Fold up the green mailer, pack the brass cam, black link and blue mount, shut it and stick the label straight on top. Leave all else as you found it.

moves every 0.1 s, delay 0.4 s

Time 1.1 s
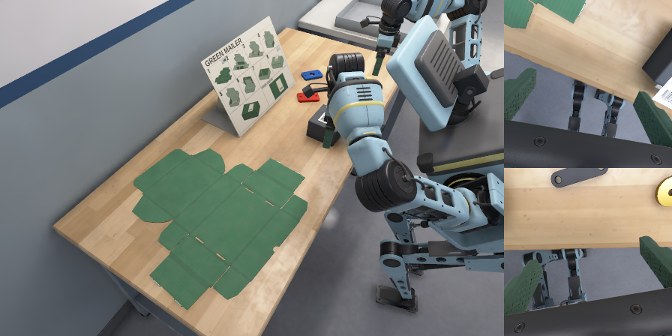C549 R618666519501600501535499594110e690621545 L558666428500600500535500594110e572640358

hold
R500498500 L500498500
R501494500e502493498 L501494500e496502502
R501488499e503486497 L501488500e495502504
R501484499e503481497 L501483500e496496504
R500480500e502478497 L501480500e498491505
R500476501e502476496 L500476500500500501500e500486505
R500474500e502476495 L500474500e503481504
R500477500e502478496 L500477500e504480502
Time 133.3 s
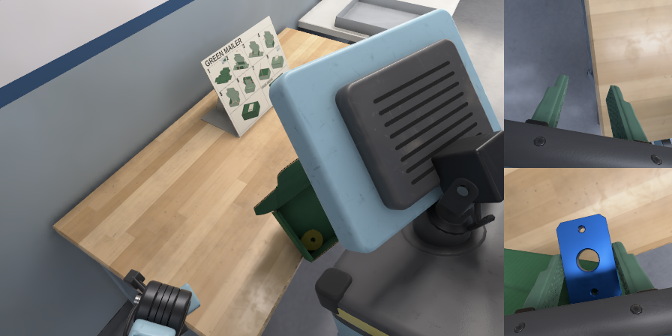C549 R552668406480596517566501575054e634627430 L454685306481595526580500560044e458626215

hold
hold
hold
L501500501
hold
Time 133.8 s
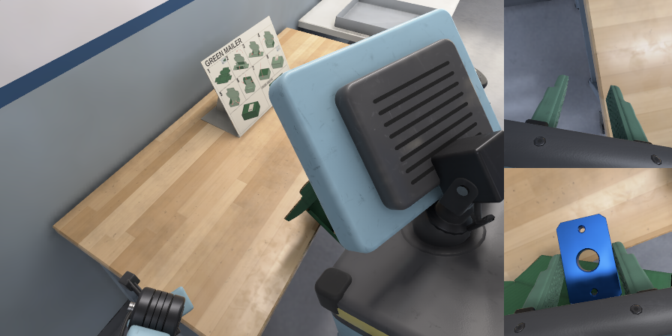C549 R557668409481596521568497574054e635627430 L451686306480594527581500558044e458626215

L501500501
hold
hold
hold
R497497499495498502500
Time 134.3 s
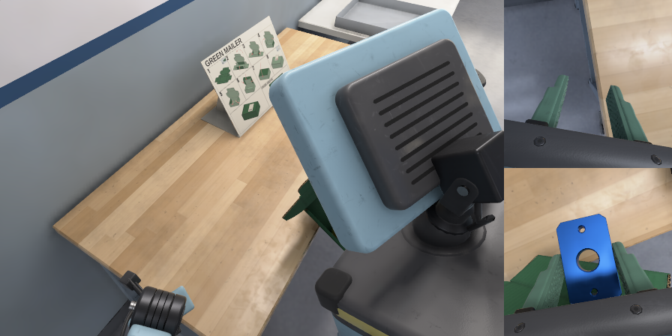C549 R557668409482596521568497574054e635627430 L452686307480594527581500559044e458626216

R494497498494497502500
R491496497494497502500
R489496497494497502500
R487497497493498502500
R484497497493498502500
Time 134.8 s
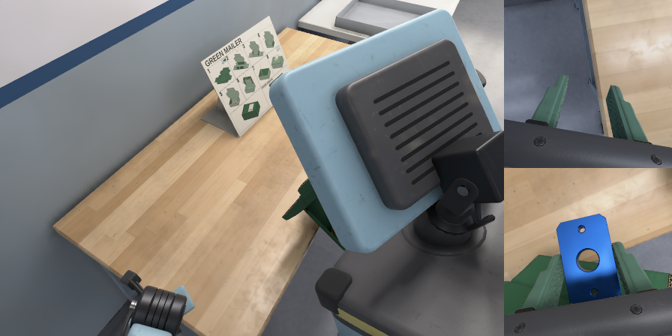C549 R556668408480596519567499574054e635627430 L452686307480594527581500558044e458626216

R482497497493498502500
R480497496493498502500
R479496496493498502500
R478496496494498502500
R477498496494498501500e482498502
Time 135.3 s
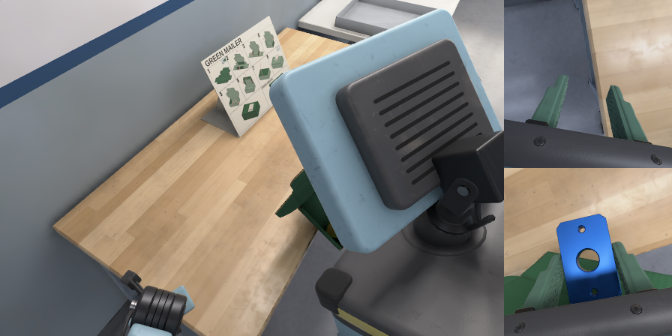C549 R547667407474596509564510577054e631628430 L452686307480594527581500559044e458626216

R476499496493498501500
R476501497494499502500
R476501498494500501500
R475502498494499501500
R474503498495499501500
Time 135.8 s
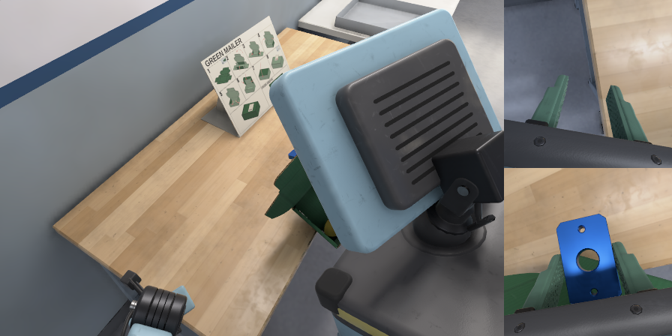C549 R534666406469595498559521578054e623628432 L452686307480594527581500559044e458626216

R474504498496499500500
R475505499496499500500
R475505499496499500500
R474504500496500500500
R475504500496500500500
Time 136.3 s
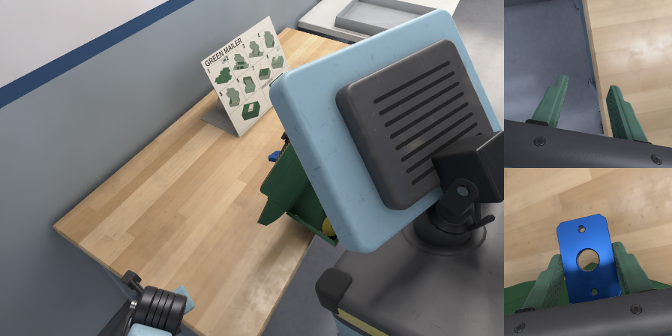C549 R520668405464593489555530578054e613631432 L452686307480594527581500559044e458626216

R477503500497500500500
R479503501498500500500
R482503501498500500500e485500497
R485502501497499500500e488500497
R488501501e490501497
